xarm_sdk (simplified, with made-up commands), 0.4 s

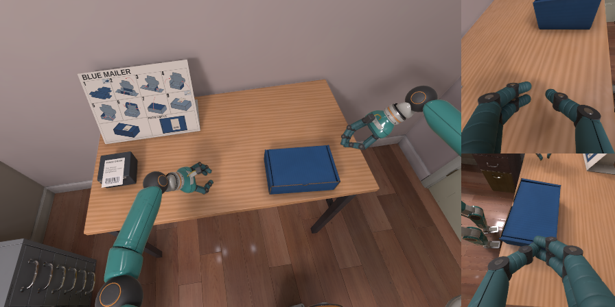R 564 -361 163, 13 61 -78, 99 -8 10, 0, tips 0 -5 144, 12 1 145, -12 1 145. L 665 119 56, 21 -66 -72, -96 -2 -27, 22, tips 0 20 145, 12 -19 146, -12 -19 146. Base. Camera 246 139 880, 50 -14 -85, -34 -94 -5
right.set_servo_cartesian([563.9, -361.0, 163.3, 172.8, -37.8, 89.7])
right.set_gripper_position(0)
right.move_thumb(0.0, -4.9, 144.0)
right.move_index(11.5, 1.2, 145.3)
right.move_middle(-11.5, 1.2, 145.3)
left.set_servo_cartesian([665.2, 119.0, 56.0, -159.7, -39.7, -102.2])
left.set_gripper_position(149)
left.move_thumb(0.0, 20.3, 145.3)
left.move_index(11.5, -18.6, 146.1)
left.move_middle(-11.5, -19.0, 146.3)
base.move(0.0, 0.0, 0.0)

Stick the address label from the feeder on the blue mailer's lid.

right.set_servo_cartesian([566.8, -363.9, 160.6, 173.0, -38.0, 89.5])
right.move_thumb(0.0, -5.9, 144.0)
right.move_index(11.5, 2.2, 145.3)
right.move_middle(-11.5, 2.2, 145.3)
left.set_servo_cartesian([668.2, 116.6, 54.0, -160.0, -39.5, -102.0])
left.set_gripper_position(150)
left.move_thumb(0.0, 19.8, 145.3)
left.move_index(11.5, -19.0, 146.2)
left.move_middle(-11.5, -18.6, 145.9)
base.move(1.0, -0.4, 0.0)
